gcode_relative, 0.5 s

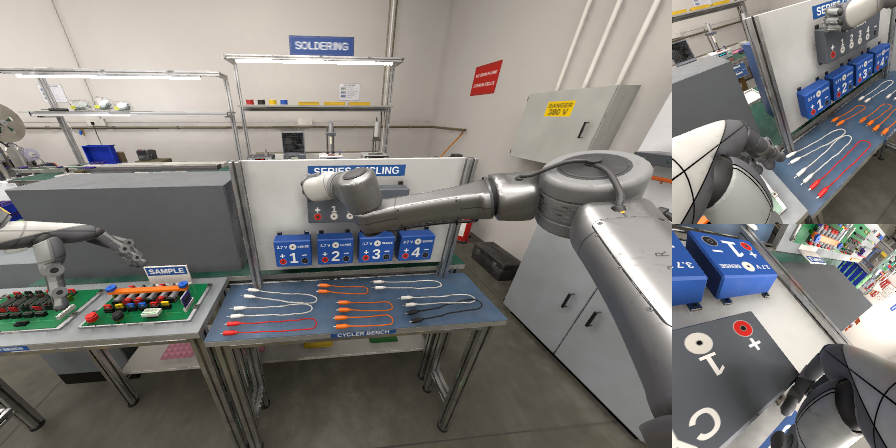R 797 -17 1164, 99 -11 7, 13 93 -34, 8, tips 17 32 122, 18 66 123, 7 47 80, -11 43 71. L 511 400 1060, -12 -32 -94, -94 34 0, 104, tips 9 10 133, 25 -112 135, 6 -113 135, -11 -113 131. Base. Camera 145 -6 1339, 90 -7 -44, -8 -100 0

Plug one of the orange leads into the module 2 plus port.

T1 G91 G1 X-42.0 Y69.1 Z-52.6 A-55.7 B-21.4 C40.0 S11.6
T1 M100 (index) -0.5 3.5 0.4
T2 G91 G1 X1.8 Y0.9 Z-1.3
M100 (base) 0.2 0.2 0.0
